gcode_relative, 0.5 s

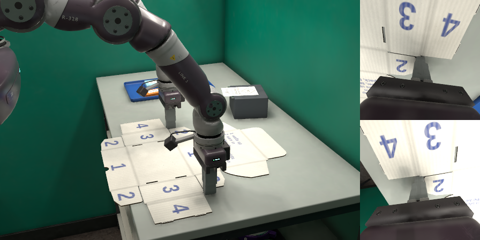R 554 -180 12, 0 0 -100, -1 100 0, 0. L 550 188 12, 0 0 -100, -1 100 0, 0. Base. Camera 291 -958 585, 22 88 -43, 96 -26 -4

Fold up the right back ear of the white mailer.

T1 G91 G1 X2.4 Y-0.2 Z0.7 A-0.3 B0.1 C0.1 S0.0
T2 G91 G1 X10.8 Y5.1 Z15.7
